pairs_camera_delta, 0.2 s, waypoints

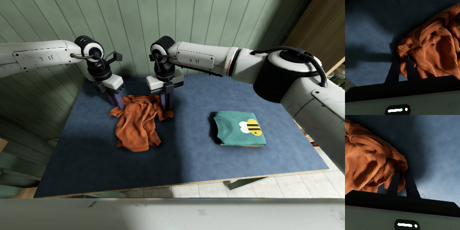R -27 -41 603, 0 59 81, 92 -31 23, 19. L -245 -44 605, 0 58 81, 91 34 -25, 19. Base. Head 0 54. Camera 481, 0 -58 -81

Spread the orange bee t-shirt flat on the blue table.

R: position x=+0 y=+2 z=+2 rotation rx=+0.0 ry=+0.4 rz=-0.3 grip=+3 | L: position x=+0 y=+2 z=+3 rotation rx=+0.0 ry=-0.3 rz=+0.2 grip=+4 | base forward=+0 left=+0 turn_left=+0.0
